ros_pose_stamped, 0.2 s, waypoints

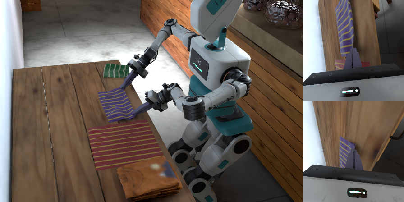R 463 -294 827, 69 20 -69, -71 0 -71, 2. L 465 -24 826, 65 -38 -66, -71 0 -70, 2. Base. Camera 929 1431 1864, -30 -79 -53, -95 32 6
right_pose: {position: {x: 0.4629, y: -0.2937, z: 0.8268}, orientation: {x: -0.676, y: 0.624, z: -0.203, w: 0.335}}
right_gripper: {position: 0.0021}
left_pose: {position: {x: 0.4650, y: -0.0239, z: 0.8255}, orientation: {x: -0.589, y: 0.694, z: -0.390, w: 0.139}}
left_gripper: {position: 0.0021}
base: {forward: 0.0000, left: 0.0000, turn_left: 0.000}

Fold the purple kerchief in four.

right_pose: {position: {x: 0.4673, y: -0.2934, z: 0.8308}, orientation: {x: -0.676, y: 0.624, z: -0.204, w: 0.335}}
right_gripper: {position: 0.0201}
left_pose: {position: {x: 0.4685, y: -0.0233, z: 0.8305}, orientation: {x: -0.588, y: 0.694, z: -0.391, w: 0.140}}
left_gripper: {position: 0.0201}
